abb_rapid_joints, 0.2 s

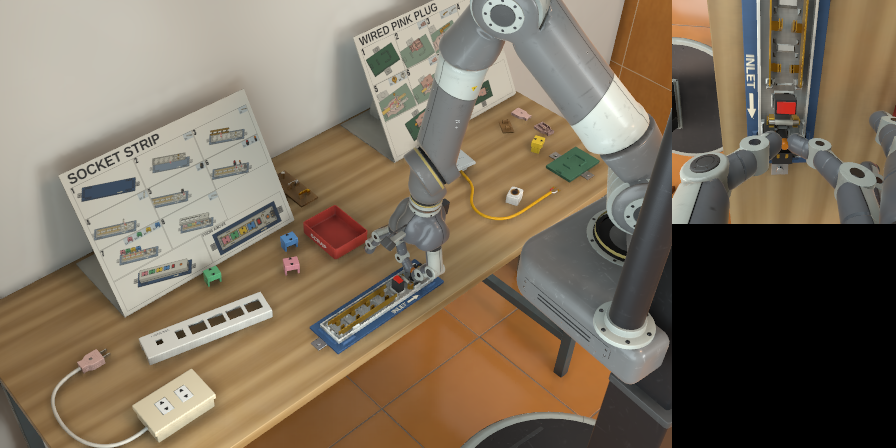R joints -41 34 -12 137 37 8 -15, 394 174 44, 9 1 -100, 99 8 9, 4, tips 0 -14 175, 30 95 176, 0 13 178, -30 97 176. Torso joints 811. Base. Camera -527 1008 1318, 60 -42 -68, -58 -82 0
MoveAbsJ [-40.8,33.9,-12.2,136.5,37.1,8.2,-14.7], vmax, fine, tool0;
g_MoveTo 3.5;
Set_thumb [0.0,-14.0,174.8];
Set_index [30.3,95.1,176.1];
Set_middle [0.0,12.8,177.5];
Set_ring [-30.3,97.0,175.8];
Set_torso [811.2];
Set_base [0.0,0.0,0.0];

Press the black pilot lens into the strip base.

MoveAbsJ [-39.5,34.9,-10.9,136.2,37.6,7.2,-14.9], vmax, fine, tool0;
g_MoveTo 0.0;
Set_thumb [0.0,-2.1,169.5];
Set_index [30.3,94.8,176.2];
Set_middle [0.0,-9.1,167.7];
Set_ring [-30.3,97.3,175.7];
